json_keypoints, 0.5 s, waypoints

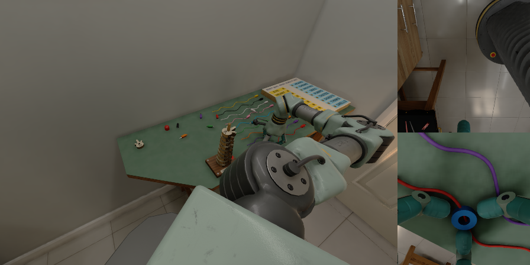R 33 -717 1, 0 0 -100, -35 -94 0, 32, tips 0 -24 133, 20 12 133, -21 12 133. L 348 240 340, 0 0 -100, 0 -100 0, 142, tips 0 82 147, 71 -41 147, -71 -41 147. Base. Head -60 44. Camera 63 -73 604, 36 -62 -70, -87 -50 0
{"right": {"points": [33.0, -717.5, 121.1, 41.9, -693.1, 1.1, 23.6, -741.6, 1.0], "thumb": [0.0, -23.9, 132.8], "index": [20.5, 11.8, 133.0], "middle": [-20.9, 12.1, 133.2]}, "left": {"points": [348.2, 239.6, 459.5, 348.4, 158.6, 339.5, 348.2, 320.7, 339.5], "thumb": [0.0, 82.0, 146.6], "index": [71.1, -41.0, 146.5], "middle": [-71.1, -41.0, 146.5]}, "base": [0.0, 0.0, 0.000], "head": [-1.046, 0.767]}

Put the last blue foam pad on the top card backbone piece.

{"right": {"points": [32.9, -717.4, 121.2, 37.3, -705.1, 1.3, 28.1, -729.4, 1.2], "thumb": [0.0, -18.2, 132.9], "index": [12.3, 6.9, 133.0], "middle": [-12.7, 7.3, 133.2]}, "left": {"points": [348.2, 239.7, 459.5, 348.2, 158.6, 339.5, 348.1, 320.7, 339.5]}, "base": [-0.1, -0.1, 0.000]}
